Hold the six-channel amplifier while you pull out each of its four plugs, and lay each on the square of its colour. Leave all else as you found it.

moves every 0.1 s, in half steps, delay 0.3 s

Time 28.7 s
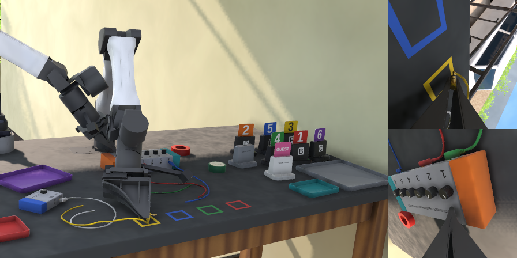C513 R460594588559576526431565467000 L486606497506559420503419441007

L496534522
L494530535
L493524552
L491516567
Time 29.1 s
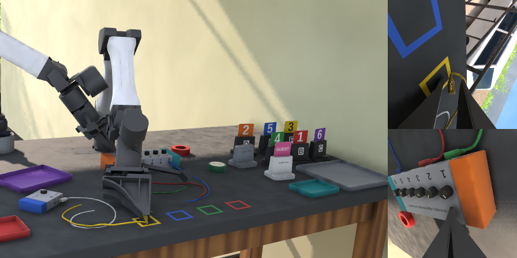C513 R460594588559576526431565467000 L486606497506559419503419441021

L498502576515486508500
L510480581521466515500
L520458586520444519500
L525440595518426518500
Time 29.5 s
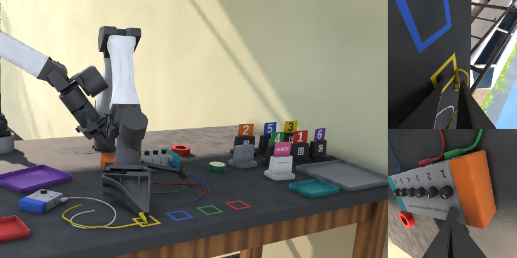C513 R460594588559576526431565467000 L485605504506559420503420441022

L519438603515418516500
L513446607512414513500
L513460607510414512500
L513470611510414512500
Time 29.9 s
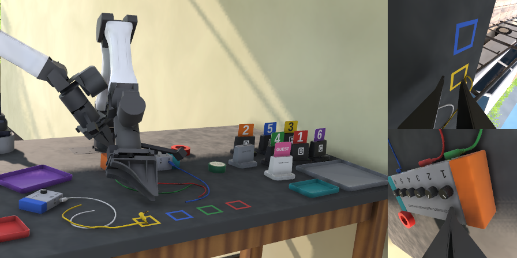C513 R460594588559576526431565467000 L489599522528572436538431438022

L512478615510412512500
L508486617509414510500
L511492618511412507500
L511498620513410509500
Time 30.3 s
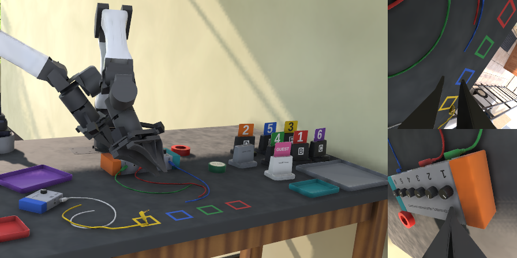C513 R460594588559576526431565467000 L492594544550580467573441465022

L511502612513414509500
L508508602513422509500
L505510584512436507500
L501508560508452506500
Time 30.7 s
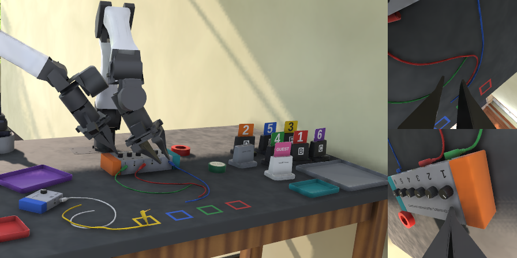C513 R460594588559576526431565467000 L493594567552585505585448509022

L502506535505468503500
L502502514
L502502501501494502500
L502502499
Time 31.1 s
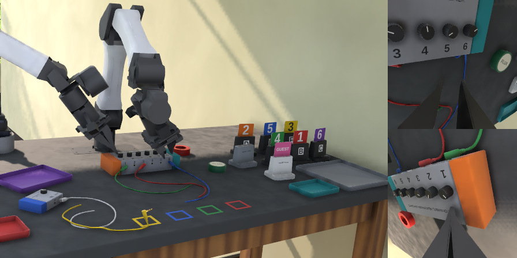C513 R460594588559576526431565467000 L493595582541586530578450538022

hold
L504508507
L508522520499494502500
L511532528
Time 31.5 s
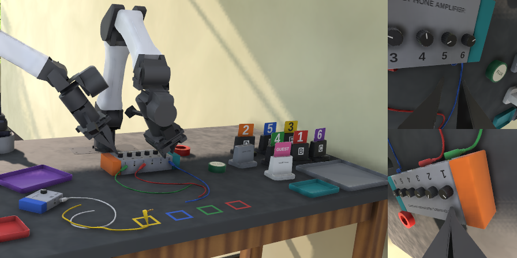C513 R460594588559576526431565467000 L494595583540586532577450540022

L508532527
L506524521498500501500
L508522519
L507516517
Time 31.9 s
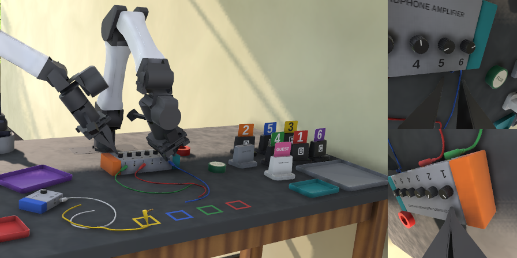C513 R460594588559576526431565467000 L495600587538586533576450542022

hold
L497502511501502502492
hold
L497500509
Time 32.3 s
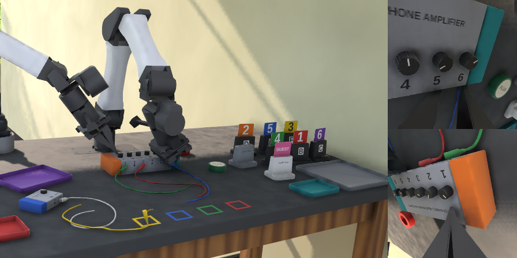C513 R460594588559576526431565467000 L497604589539587531575451543022

hold
L497498509
hold
L497498509502500501493
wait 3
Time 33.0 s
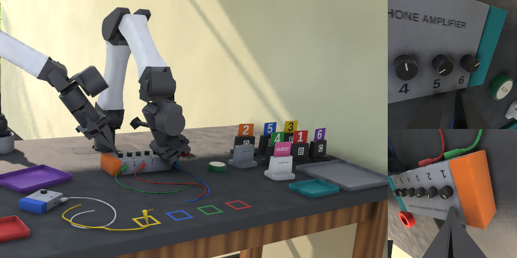C513 R460594588559576526431565467000 L497604589539587531576451543014

L498498509
L498498509504500501497
hold
hold
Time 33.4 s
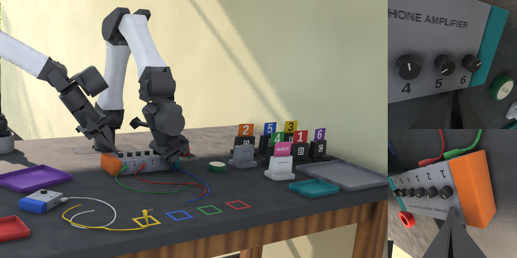C513 R460594588559576526431565467000 L496604589538587530576451543007

L517514466486498494500
L532526428469498488500
L546530403457498484500
L556532381447498478500
L563530364443496471500
L566528353439496464500
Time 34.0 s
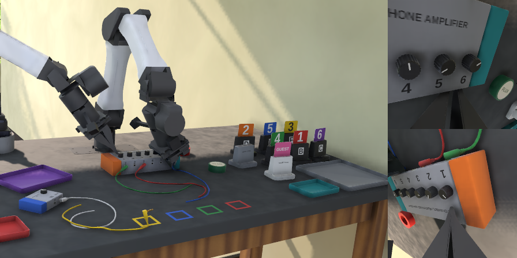C513 R460594588559576526431565467000 L496605588539587530576452543007

L565528349437496458500
L556528360440494462500
L531520401458496477500
L517520420
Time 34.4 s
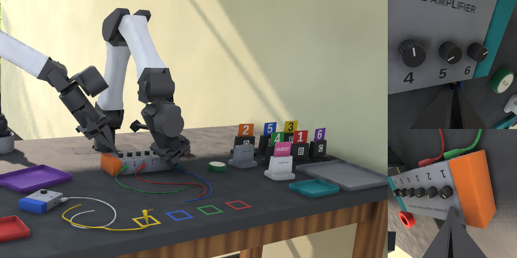C513 R460594588559576526431565467000 L501606580549584522570447548007

hold
hold
hold
hold
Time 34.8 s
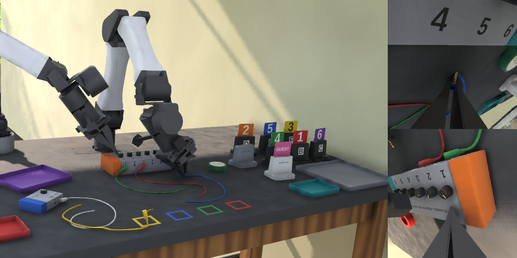C513 R460594588559576526431565467000 L505606574558580516562443554007

L497486455482512501500
L497446457484526496500
L496404459485536492500
L496372468488542487500
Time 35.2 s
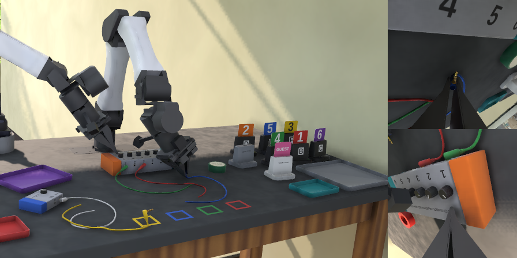C513 R460594588559576526431565467000 L505605573559579514563443553007

L492362475493546485500
L485362477499548484500
L474366468503552482500
L464370457502556480500
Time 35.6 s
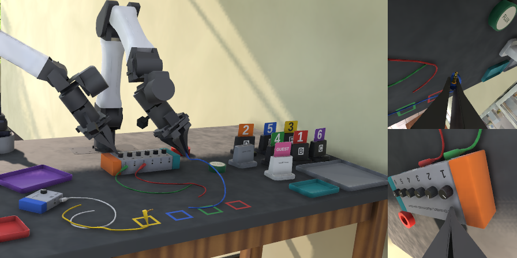C513 R460594588559576526431565467000 L505584568567574495570440538007

L454382439501558481500
L444394425501560481500
L434416407499562482500
L427442397497564484500
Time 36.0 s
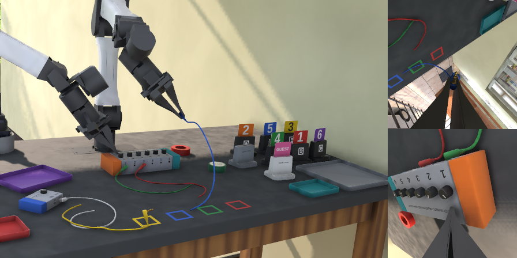C513 R460594588559576526431565467000 L499560560570566471571430511007

L423470385496564487500
L428494378496562487500
L438526377498562488500
L450556383503562489500
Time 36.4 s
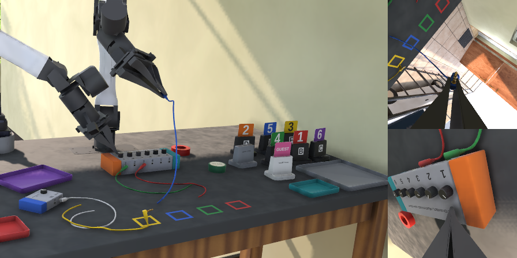C513 R460594588559576526431565467000 L486549541558559444561423483007

L477590404509558489500
L505610419513556488500
L538620445513548488500
L560616463511542486500
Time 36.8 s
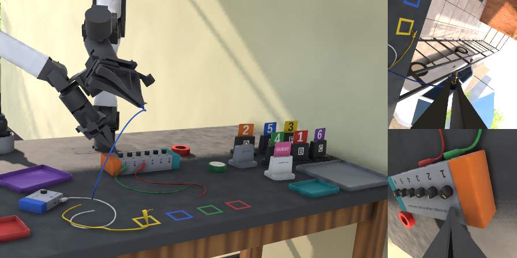C513 R460594588559576526431565467000 L477557519536555425543419461007

L575614479511538486500
L582610488509536489500
L580604495508534491500
L568594496506530492500
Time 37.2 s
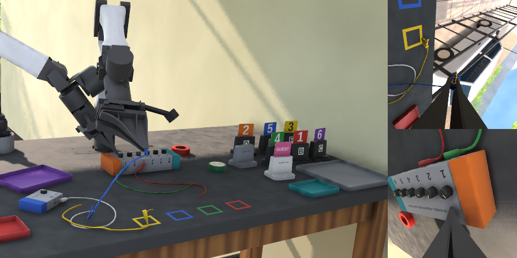C513 R460594588559576526431565467000 L487579511518559421521419445007

L551578497505524494500
L535556498503516497500
L522528496
hold
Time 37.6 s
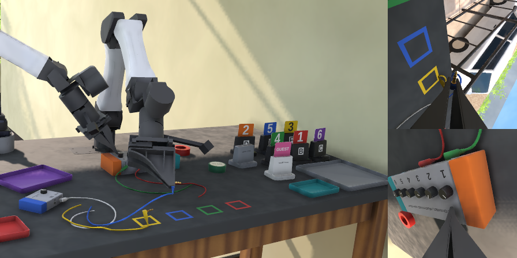C513 R460594588559576526431565467000 L500596510505562421505421439007

L508498491
hold
L505502494498502499500
L503526503500502500500
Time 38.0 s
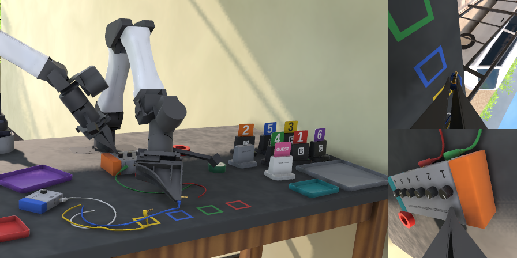C513 R460594588559576526431565467000 L502600510503563422503422437007

L502550512502500501500
L498556513505500503500
L497548509
hold
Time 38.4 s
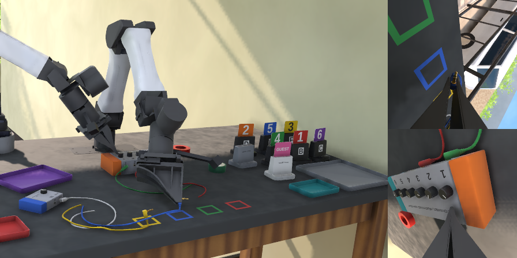C513 R460594588559576526431565467000 L502604510503563422503422437007

hold
hold
L497528511506500505515
hold
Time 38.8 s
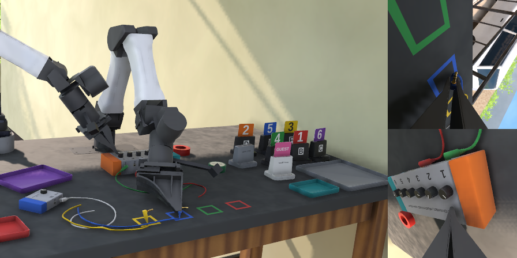C513 R460594588559576526431565467000 L502606510503562422503422438007

hold
hold
L495532518
L495528531
L494524543
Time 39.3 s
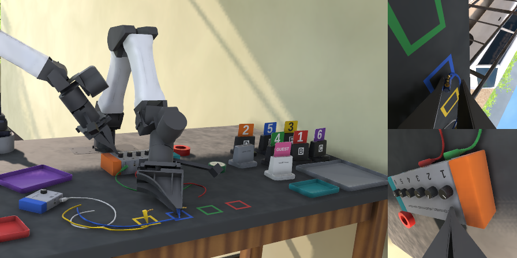C513 R460594588559576526431565467000 L503606509503561421502421439022

L493516561
L494508571511496509500
L493494575514484525500
L491476574515472543500
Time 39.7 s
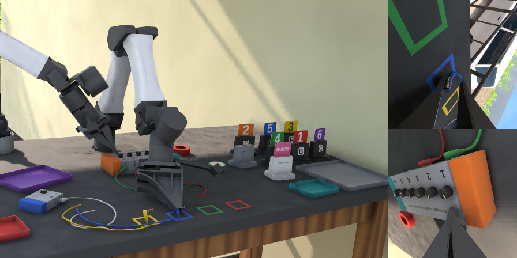C513 R460594588559576526431565467000 L502606512503560420502420440021

L485454574519460557500
L481440577523450562500
L480436573525444563500
L480444573529442560500
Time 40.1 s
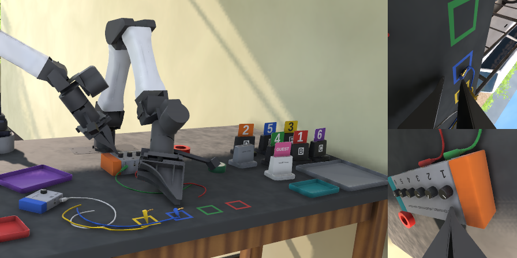C513 R460594588559576526431565467000 L501603525500567426524428435022

L477460576534442557500
L475472576538440555500
L476484578539440553500
L477494576541440552500
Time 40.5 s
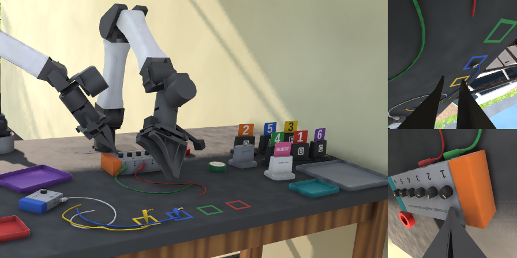C513 R460594588559576526431565467000 L497595540494580440572462442022

L477506576545440551500
L474512575545438553500
L473510575545438553500
L473508571543440552500
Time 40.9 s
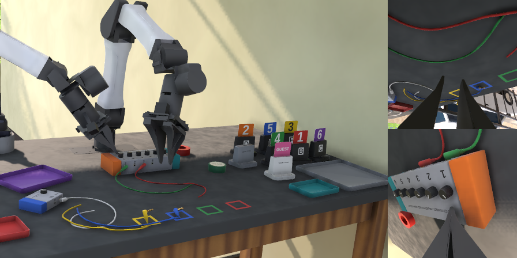C513 R460594588559576526431565467000 L491592555483590459596505472022

L477504561539444547500
L478504553536450541500
L485504540526460532500
L489504526519472521500
